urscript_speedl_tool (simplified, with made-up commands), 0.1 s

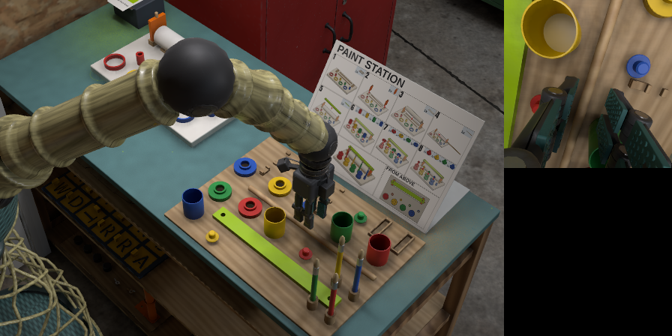R 132 1324 1087, 0 100 0, 70 0 72, 32. Base. Camera 1407, 0 73 68, 100 0 0

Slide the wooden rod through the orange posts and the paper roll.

speedl(in_tool([0.006, 0.000, 0.112, -0.03, 0.03, 0.00]), a=5)
rq_move(182)
set_base([0.000, 0.000, 0.00])
